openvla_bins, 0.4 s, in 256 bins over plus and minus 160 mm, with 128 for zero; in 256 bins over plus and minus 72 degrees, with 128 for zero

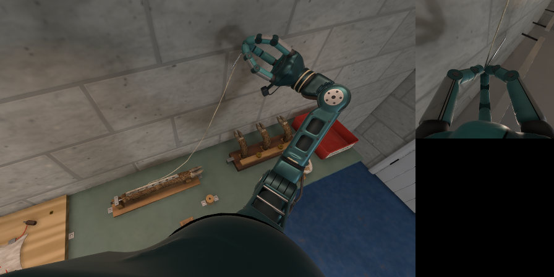R 103 -230 467, -87 -44 -21, -5 50 -86, 4, tips 0 -12 153, 8 4 153, -8 5 153. Base. Head 17 54. Camera 860, 0 -59 -81

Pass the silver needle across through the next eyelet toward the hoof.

83 168 169 110 137 118 0 128 128 128 128 128 128 128 128 128 128 128 128 128 128
